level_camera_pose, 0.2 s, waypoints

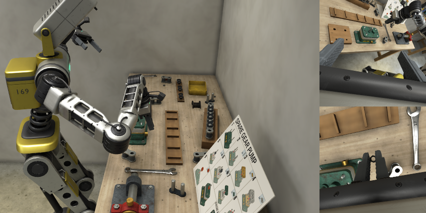R -21 689 1125, 29 96 1, 2 1 -100, 12. L -327 477 1509, 69 47 -54, -40 -37 -84, 110. Base. Camera 826, 1 47 88, 100 -2 0
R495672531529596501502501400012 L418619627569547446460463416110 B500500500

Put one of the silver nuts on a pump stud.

R491672546530595508520502402000
